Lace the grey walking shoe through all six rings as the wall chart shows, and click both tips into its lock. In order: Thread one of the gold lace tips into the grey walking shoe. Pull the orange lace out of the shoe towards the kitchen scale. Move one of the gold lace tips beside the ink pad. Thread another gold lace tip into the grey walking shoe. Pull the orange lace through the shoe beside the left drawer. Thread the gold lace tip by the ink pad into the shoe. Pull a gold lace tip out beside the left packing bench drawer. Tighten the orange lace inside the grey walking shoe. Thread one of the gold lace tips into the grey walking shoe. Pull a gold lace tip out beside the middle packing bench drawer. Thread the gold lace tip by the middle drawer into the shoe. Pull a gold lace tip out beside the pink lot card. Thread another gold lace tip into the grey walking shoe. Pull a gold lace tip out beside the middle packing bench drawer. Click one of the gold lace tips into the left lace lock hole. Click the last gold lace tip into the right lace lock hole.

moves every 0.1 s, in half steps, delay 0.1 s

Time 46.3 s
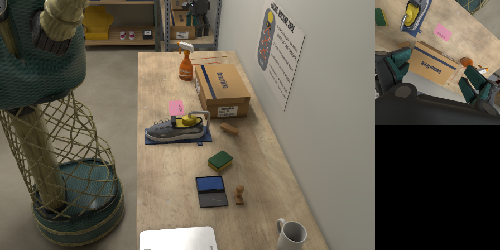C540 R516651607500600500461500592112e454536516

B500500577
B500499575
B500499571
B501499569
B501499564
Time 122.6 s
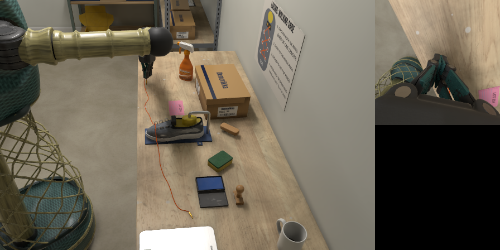C540 R454741655499600499584500446000e476640546

R493522484501518498500
R484520482
R480522480
R483528480e502516488
R487534484e500524494
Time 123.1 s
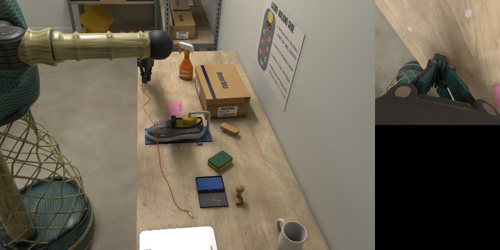C540 R452746650500600500577500436000e477642543

R494532492
R495512496
hold
R497498497500500500500
R500500500
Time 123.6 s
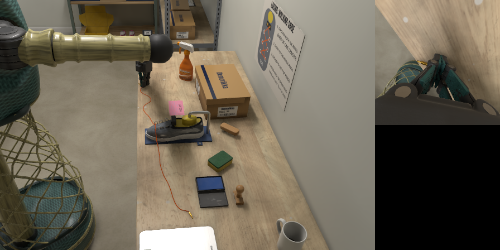C540 R450751648500600500577500436000e477645542

hold
hold
hold
hold
hold
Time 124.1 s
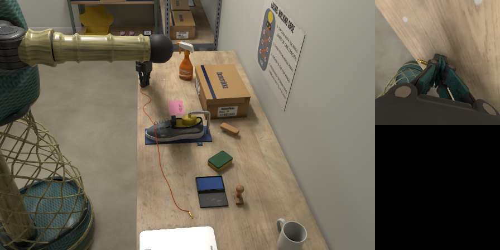C540 R450751648500600500577500436000e477645542

hold
R498498499
hold
R503492500500506500500
R508484499500516500500
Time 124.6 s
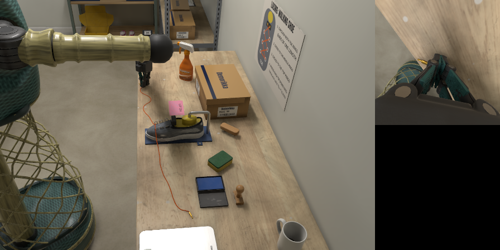C540 R450751648499600500576500436000e477645542

R516470500500532500500
R521458500500548500500e504482485
R526458503500558500500e504488483
R527470505500562500500e502492491
R526484509500564500500e500498500
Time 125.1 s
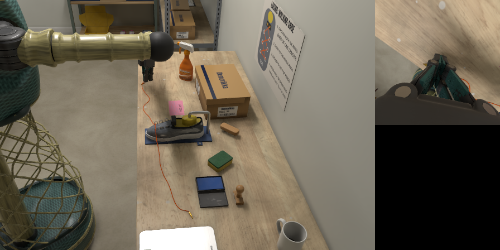C540 R456742648499600500545501411000e478641539

R521496512497564500500e499502504
R516504508498554499500e499506504
R513512503500542500500
R505518494500526500500
R499522486
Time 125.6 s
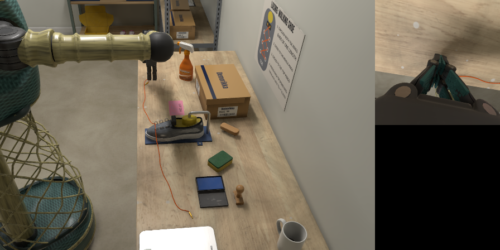C540 R461742650499600500497500400000e477642539

R493524481
R490524478
R490522478e501516483
R492520478
R494516482
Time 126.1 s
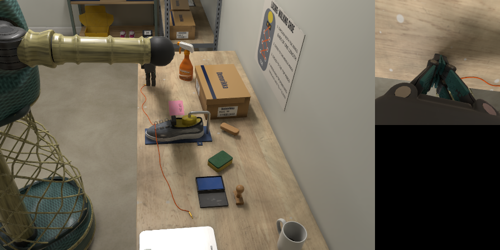C540 R459749645499600500495500400000e478645536

R496512489
hold
R498500499
hold
R500500500
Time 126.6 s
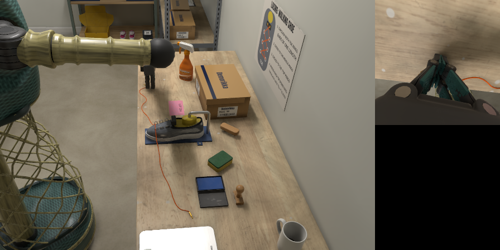C540 R458751642499600500496500400000e478646534

hold
hold
hold
hold
hold
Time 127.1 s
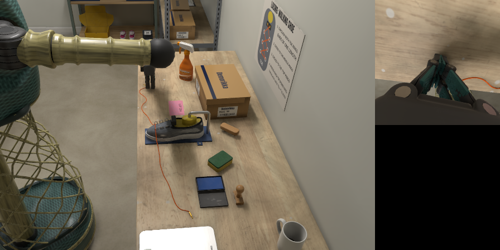C540 R458751642499600500496500400000e478646534

hold
hold
hold
hold
R500500500500502500516
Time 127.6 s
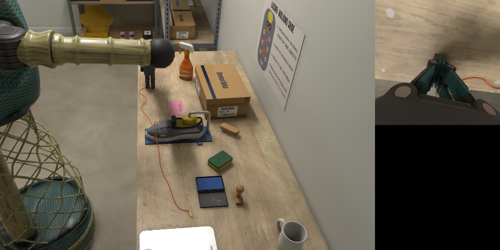C540 R458751642499600500496500400000e478646534

hold
R499500502500500500500
R499500502
R500500500500500500505
R501494498
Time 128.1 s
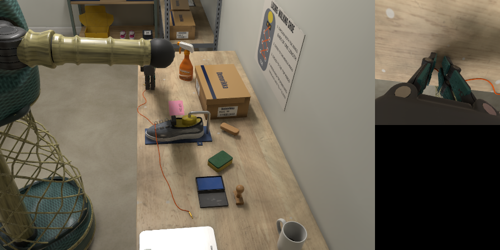C540 R458751643499600500495500400019e478646534

R501484496500500500515
R505472491
R506462487500500500507e504484480
R505466488
R504476493
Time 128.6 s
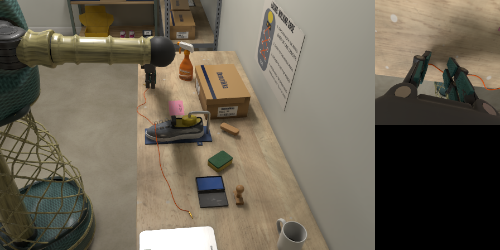C540 R459745640499600500495500400040e479643531

R501488498
hold
hold
R500498500
hold
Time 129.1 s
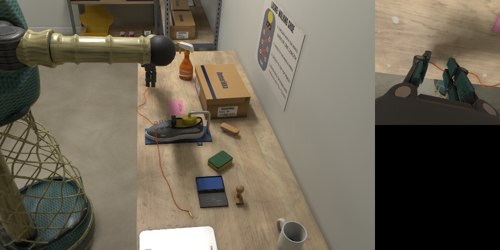C540 R460742640499600500495500400040e479641530

hold
hold
hold
hold
hold
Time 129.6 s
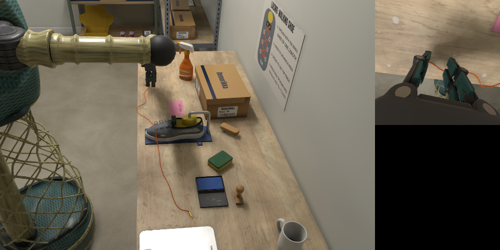C540 R460742640499600500495500400040e479641530

hold
hold
hold
R492502506500508500497
R484504516502518501490
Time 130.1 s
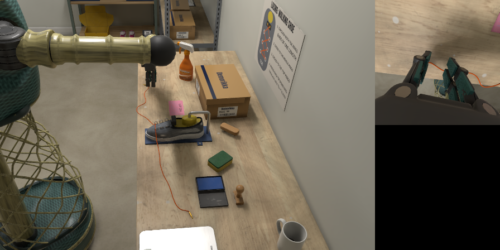C540 R460742640499600500494500400040e479641530

R474508528502532504500e496514523
R465510536500544506493e494522532
R462514539500548506500e493526533
R462516539503548505500
R470522530503538505500
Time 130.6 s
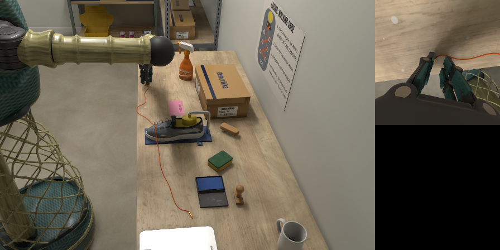C540 R452745648495600502460500408023e478645536

R480524520502524504500
R491524511502512501500
R496522505500504500497
R497514500
R498508499
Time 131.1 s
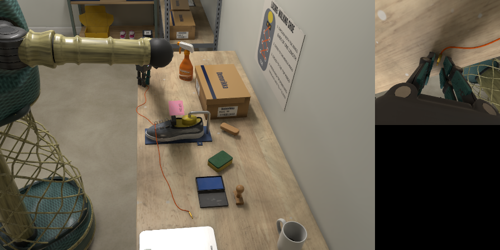C540 R448751652493600504445500416020e476649541

hold
R498506499500500500490
R498506499500500500490e500510497
R498504499499500502489
hold
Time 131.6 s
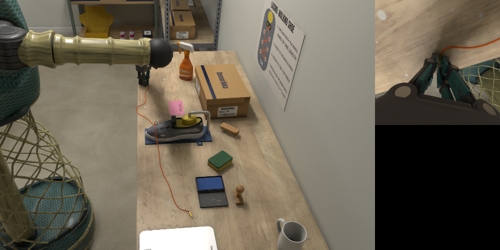C540 R448751652494600504445501416010e476649541

hold
R500504500502500501500
R500502500502502501500
R502498504500510500500
R504492511500524500500
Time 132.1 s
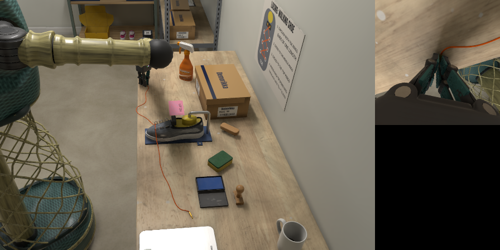C540 R448751652494600505444500417006e476650541

R507480519500544500500e499496507
R511472525500560500500e498496512
R512478526500566500500e498494512
R514488524500568500500e497500513
R513498522500568500500e497506510
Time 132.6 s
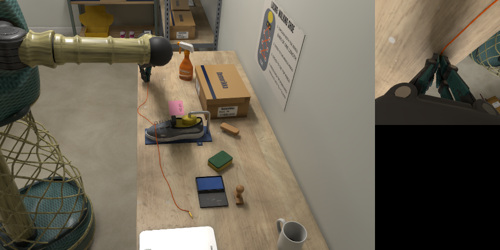C540 R451747658496600507412500453006e476648543

R513504519501566498500e497508510
R513506516500566497500e496508515
R511508515498560499500e496508515
R508514512500542500500
R505518507500522500500
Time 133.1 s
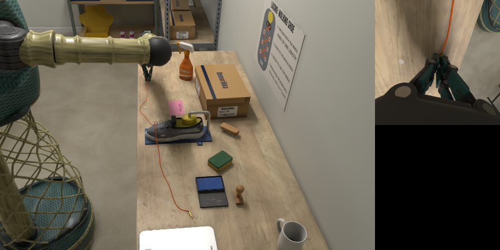C540 R454748662501600507401500510006e475650547

R502514501500510500500
R498510499
hold
hold
hold
R500500500500500500514
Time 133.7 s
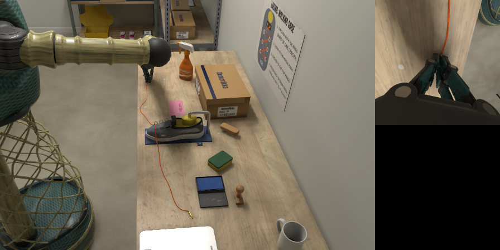C540 R455751663501600507402500517006e474652548

hold
hold
hold
R502496491500498500500
R505492475
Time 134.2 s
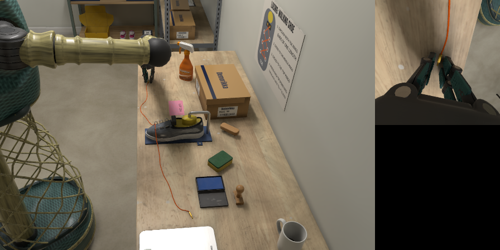C540 R455751663501600507402500517020e474652548

R511482447500496500500e514490446
R518472419500494500500e519482412
R523466401500494500500e519474396
R523464394500492500500e515470395
R523464391499492502500e510470388
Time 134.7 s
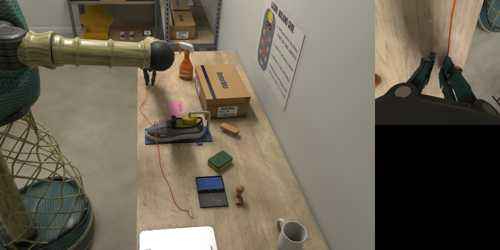C540 R459746646501600508401500513020e478648531

R525464393499492502500e504472386
R525464393497492500500e498474387
R523464391497492500500e492478391
R525464393497492500503e487474388
R523464394497492500500e482478388
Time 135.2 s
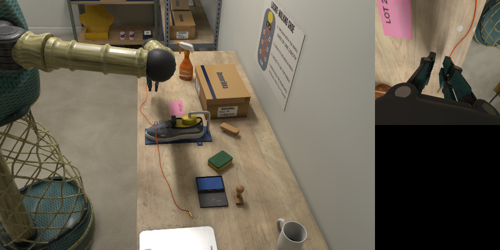C540 R465736617501600508400501506020e479640500

R523464394499492502500e474484387
R525462393499492502500e469482388
R523464391497492500500e463484388
R523464394497492500500e458490392
R525464393497492500500e453494391
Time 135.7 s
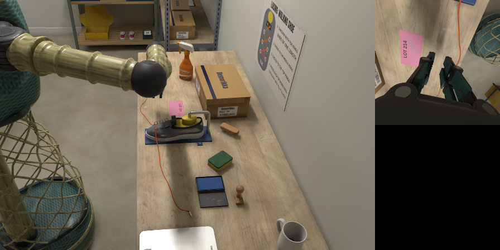C540 R472726587500600507400501498023e472635468

R525466393497494500500
R525466393499494502500
R524468390499492502500
R524474390498492499500
R524482390498492499500
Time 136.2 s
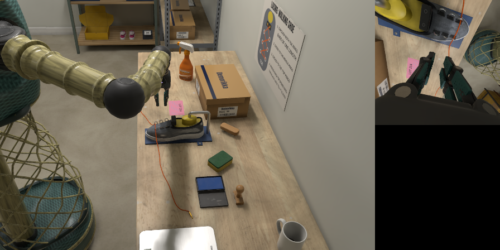C540 R478717558500600507400500491023e456634439

R523492391499492502500
R524504390499492502500
R524514390497492500500
R524520390498492499500
R525524393498492499500
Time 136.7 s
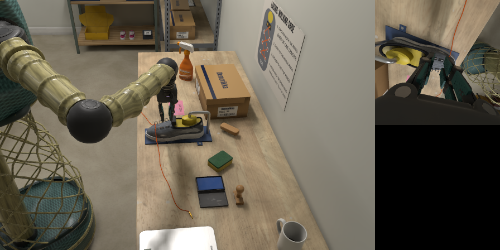C540 R485717528499600506401500483023e436638417

R523524391500492500500e436502452
R523526391499492502500e438500456
R523526391498492499500
R525524393498494499500
R525522393498494499500
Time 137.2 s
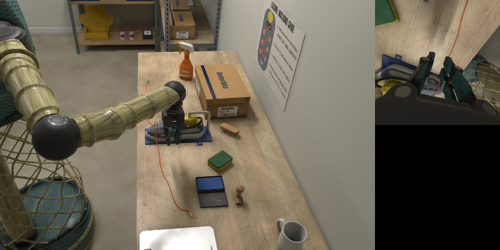C540 R492724498498600506403500476023e418640404

R522524393498492499500
R522524393498492499500
R522522393500492500500
R522522393500492500500
R519524399498492499500
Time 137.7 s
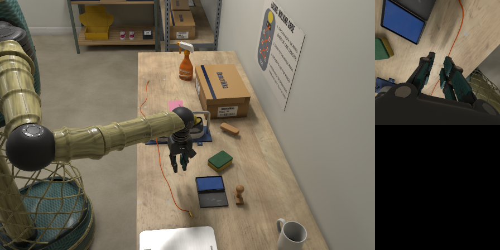C540 R499731468498600507405500469023e406641397

R519528406500494500500
R514534421502494501500
R511542437503496500500
R506542455503496500500
R501534477503498500500
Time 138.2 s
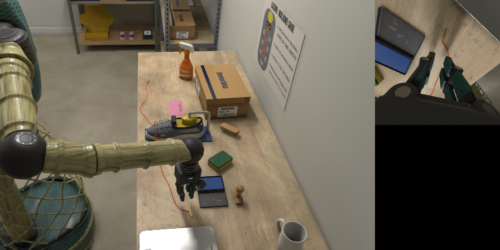C540 R505741443496600509407500463023e401641395

R495522493
hold
hold
hold
hold
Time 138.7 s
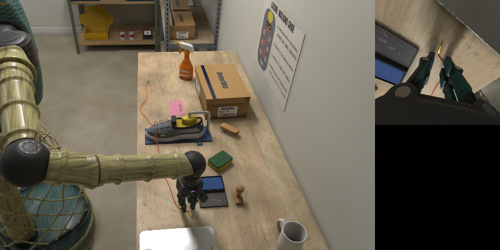C540 R506747438496599510407500463023e400641394

R497502510
R501510508502498501497
R502518507
R500522506
R499520504
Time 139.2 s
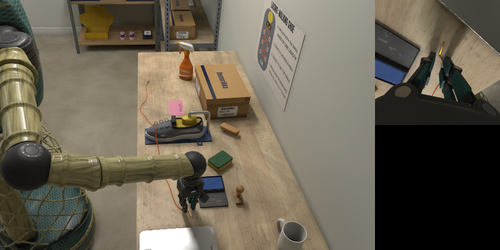C540 R507748438496599511408501462020e401641395

R496514505
hold
hold
R495504506
hold
hold
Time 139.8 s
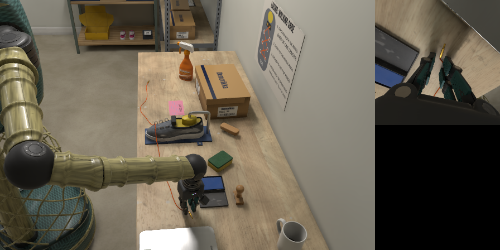C540 R508751438497599510408501462020e402641395

hold
R494504508
R492506509
R492508509
hold
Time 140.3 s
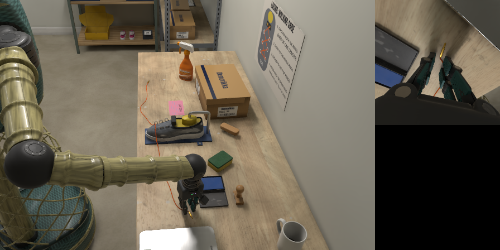C540 R507751438497599510408501462020e402641395

hold
hold
R497504503
R500504500
hold
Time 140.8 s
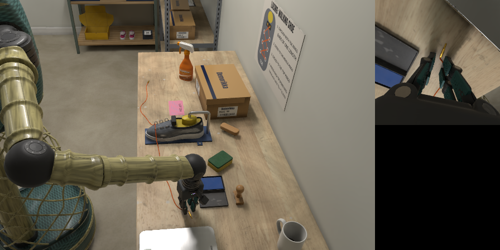C540 R507751438496599510408501462020e402641395

hold
hold
hold
hold
R496504505500500500480
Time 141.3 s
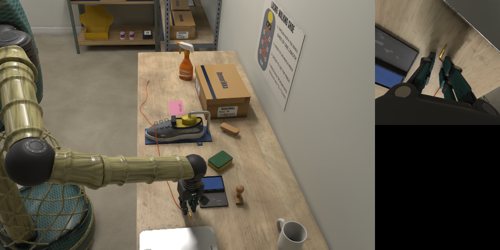C540 R508751438496599510408501462020e403641396

hold
hold
hold
R496502505
R496492505
R496480505
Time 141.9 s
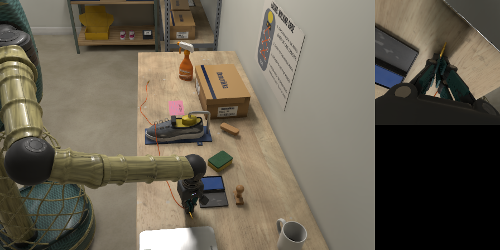C540 R508751438497599510408501462004e403641396

R496474505
R496474505
R496484505
hold
hold
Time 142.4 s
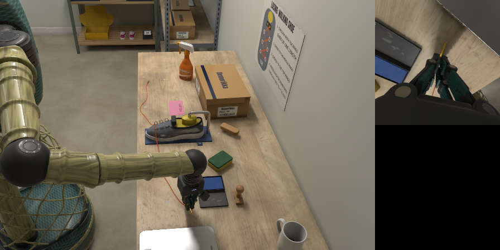C540 R508745438497599510408501462004e401641395

hold
hold
hold
R496500505
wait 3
R494468513499486502500
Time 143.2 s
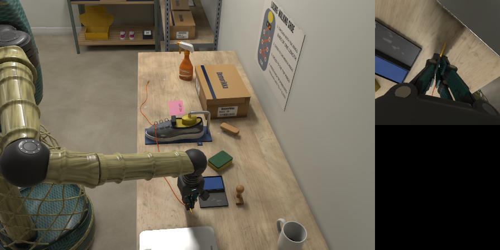C540 R508745438497599510408501462004e400641395

R489438525499468502500e521510510
R485436540500448500500
R482450553498430499500
R482470558497420500500
R485486558497418500500
